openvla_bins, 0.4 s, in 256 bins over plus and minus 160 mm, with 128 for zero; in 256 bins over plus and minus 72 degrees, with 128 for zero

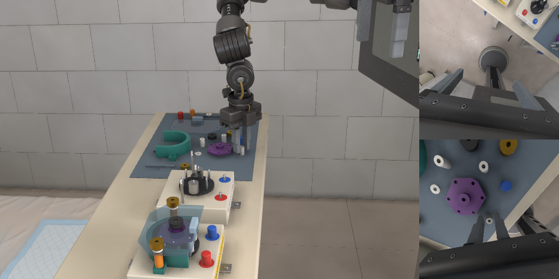R 88 19 1380, 4 91 42, 80 -28 53, 23. L 292 -169 862, 4 91 42, -18 -41 90, 110. Base. Camera 623, -4 -91 -42

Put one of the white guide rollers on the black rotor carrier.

128 128 128 128 128 128 0 128 128 128 128 128 128 255 128 128 128
